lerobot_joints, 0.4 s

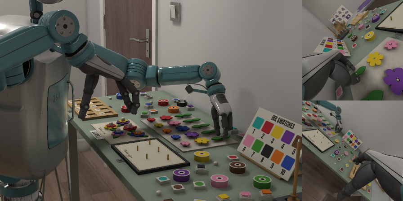R joints 106 98 -66 136 -76 74 -168, 362 -324 263, 0 0 -100, 86 50 0, 96, tips 15 -12 123, 21 106 124, 4 106 125. L joints 66 25 -36 57 73 -72 -50, 648 208 29, 2 -3 -100, -50 87 -4, 12, tips 15 -27 125, 15 -66 125, 6 -44 74. Torso joints 243. Base. Camera 562 -1302 564, -10 96 -27, 99 10 0
{"right_j1.pos": 105.7, "right_j2.pos": 97.7, "right_j3.pos": -65.9, "right_j4.pos": 136.1, "right_j5.pos": -75.9, "right_j6.pos": 73.9, "right_j7.pos": -168.3, "right_grip.pos": 100, "right_thumb_x.pos": 15.0, "right_thumb_y.pos": -12.0, "right_thumb_z.pos": 123.1, "right_index_x.pos": 21.2, "right_index_y.pos": 105.6, "right_index_z.pos": 124.3, "right_middle_x.pos": 4.0, "right_middle_y.pos": 106.3, "right_middle_z.pos": 125.3, "left_j1.pos": 65.7, "left_j2.pos": 25.1, "left_j3.pos": -36.5, "left_j4.pos": 56.7, "left_j5.pos": 72.7, "left_j6.pos": -71.9, "left_j7.pos": -50.1, "left_grip.pos": 13, "left_thumb_x.pos": 14.8, "left_thumb_y.pos": -27.5, "left_thumb_z.pos": 124.6, "left_index_x.pos": 15.4, "left_index_y.pos": -66.1, "left_index_z.pos": 125.3, "left_middle_x.pos": 6.3, "left_middle_y.pos": -43.6, "left_middle_z.pos": 74.4, "t1.pos": 243.2, "forward.pos": 0.0, "left.pos": 0.0, "turn_left.pos": 0.0}

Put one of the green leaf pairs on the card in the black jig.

{"right_j1.pos": 105.7, "right_j2.pos": 97.7, "right_j3.pos": -65.9, "right_j4.pos": 136.1, "right_j5.pos": -75.9, "right_j6.pos": 73.9, "right_j7.pos": -168.3, "right_grip.pos": 100, "right_thumb_x.pos": 15.0, "right_thumb_y.pos": -12.0, "right_thumb_z.pos": 123.1, "right_index_x.pos": 21.2, "right_index_y.pos": 105.6, "right_index_z.pos": 124.3, "right_middle_x.pos": 4.0, "right_middle_y.pos": 106.3, "right_middle_z.pos": 125.3, "left_j1.pos": 65.2, "left_j2.pos": 24.8, "left_j3.pos": -36.4, "left_j4.pos": 56.1, "left_j5.pos": 72.6, "left_j6.pos": -71.2, "left_j7.pos": -50.8, "left_grip.pos": 13, "left_thumb_x.pos": 15.0, "left_thumb_y.pos": -27.3, "left_thumb_z.pos": 124.6, "left_index_x.pos": 15.3, "left_index_y.pos": -66.4, "left_index_z.pos": 125.4, "left_middle_x.pos": 6.3, "left_middle_y.pos": -43.6, "left_middle_z.pos": 73.9, "t1.pos": 243.2, "forward.pos": 0.0, "left.pos": 0.0, "turn_left.pos": 0.0}
